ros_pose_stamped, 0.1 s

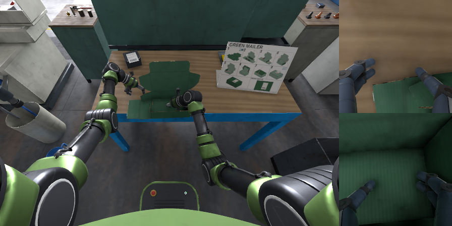R 627 -50 842, 43 -2 -90, 4 -100 5, 82, tips 0 -50 146, 12 49 146, -12 49 146. L 731 225 854, 17 -12 -98, -12 -99 10, 80, tips 0 49 146, 12 -48 147, -12 -48 146. Base. Head 0 58. Camera 98 0 1598, 53 0 -85, 0 -100 0
right_pose: {position: {x: 0.6275, y: -0.0502, z: 0.8419}, orientation: {x: 0.975, y: 0.027, z: 0.221, w: 0.018}}
right_gripper: {position: 0.0825}
right_thumb: {thumb_x: 0.0000, thumb_y: -0.0503, thumb_z: 0.1455}
right_index: {index_x: 0.0115, index_y: 0.0493, index_z: 0.1464}
right_middle: {middle_x: -0.0115, middle_y: 0.0491, middle_z: 0.1463}
left_pose: {position: {x: 0.7310, y: 0.2254, z: 0.8540}, orientation: {x: 0.993, y: -0.053, z: 0.087, w: 0.053}}
left_gripper: {position: 0.0801}
left_thumb: {thumb_x: 0.0000, thumb_y: 0.0489, thumb_z: 0.1458}
left_index: {index_x: 0.0115, index_y: -0.0483, index_z: 0.1466}
left_middle: {middle_x: -0.0115, middle_y: -0.0484, middle_z: 0.1465}
base: {forward: 0.0000, left: 0.0000, turn_left: 0.000}
head: {pan: 0.000, tilt: 1.012}

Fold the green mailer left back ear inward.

right_pose: {position: {x: 0.6263, y: -0.0509, z: 0.8237}, orientation: {x: 0.976, y: 0.027, z: 0.214, w: 0.024}}
right_gripper: {position: 0.0916}
right_thumb: {thumb_x: 0.0000, thumb_y: -0.0573, thumb_z: 0.1455}
right_index: {index_x: 0.0115, index_y: 0.0497, index_z: 0.1464}
right_middle: {middle_x: -0.0115, middle_y: 0.0531, middle_z: 0.1473}
left_pose: {position: {x: 0.6875, y: 0.2180, z: 0.8529}, orientation: {x: 0.990, y: -0.034, z: 0.123, w: 0.067}}
left_gripper: {position: 0.0799}
left_thumb: {thumb_x: 0.0000, thumb_y: 0.0488, thumb_z: 0.1458}
left_index: {index_x: 0.0115, index_y: -0.0484, index_z: 0.1466}
left_middle: {middle_x: -0.0115, middle_y: -0.0480, middle_z: 0.1457}
base: {forward: 0.0000, left: 0.0001, turn_left: 0.000}
head: {pan: -0.002, tilt: 1.013}
